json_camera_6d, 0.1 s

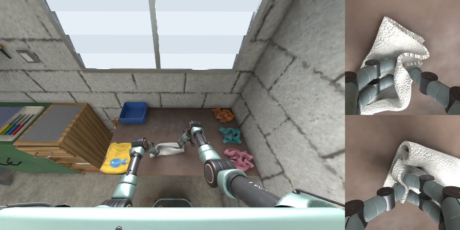R 72 221 882, -28 64 72, -82 24 -52, 0, tips 0 -5 141, 12 9 145, -12 9 145. L -130 257 862, 24 39 89, -65 -62 45, 17, tips 0 18 144, 12 -16 146, -12 -17 146. Base. Head 0 50. Camera 857, 0 -64 -77
{"right": {"position": [0.072, 0.221, 0.882], "rotation": [0.504, 0.732, -0.458, -0.818, 0.235, -0.525], "gripper": 0.000, "thumb": [0.000, -0.005, 0.141], "index": [0.012, 0.009, 0.145], "middle": [-0.012, 0.009, 0.145]}, "left": {"position": [-0.130, 0.257, 0.862], "rotation": [-0.724, 0.682, -0.105, -0.647, -0.619, 0.446], "gripper": 0.017, "thumb": [0.000, 0.018, 0.144], "index": [0.012, -0.016, 0.146], "middle": [-0.012, -0.017, 0.146]}, "base": [0.000, 0.000, 0.000], "head": [0.001, 0.874]}

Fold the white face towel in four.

{"right": {"position": [0.072, 0.221, 0.882], "rotation": [0.504, 0.733, -0.457, -0.818, 0.235, -0.525], "gripper": 0.000, "thumb": [0.000, 0.016, 0.128], "index": [0.012, -0.011, 0.135], "middle": [-0.012, -0.011, 0.134]}, "left": {"position": [-0.130, 0.252, 0.856], "rotation": [-0.724, 0.682, -0.105, -0.647, -0.619, 0.446], "gripper": 0.024, "thumb": [0.000, 0.024, 0.145], "index": [0.012, -0.022, 0.147], "middle": [-0.012, -0.022, 0.147]}, "base": [0.000, 0.000, 0.000], "head": [0.001, 0.872]}
